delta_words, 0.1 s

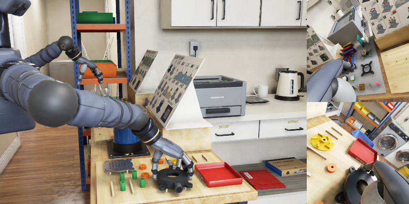R 45 409 875, -1 100 3, 98 1 17, 87, tips 11 3 124, 22 105 124, 3 106 125, -14 104 122, -21 39 59. L -321 206 1515, 0 100 0, -85 0 -53, 96, tips 15 12 123, 21 -106 124, 4 -106 125, -13 -107 122, -28 -104 102. Base. Camera 446, 0 20 98, 100 1 0

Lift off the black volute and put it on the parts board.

R right 0 open 9t511492501i501509496m500510498r499511497l500500500 L right 0 B500500500
